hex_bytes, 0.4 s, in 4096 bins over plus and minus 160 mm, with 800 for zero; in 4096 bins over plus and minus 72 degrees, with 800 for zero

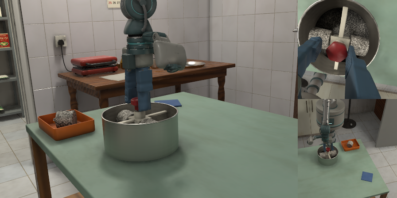R -23 202 745, 0 100 1, 52 0 -86, 57. Camera 1101, -1 24 97, 100 5 0

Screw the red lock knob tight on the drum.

9087BF7F78007F727A5E6
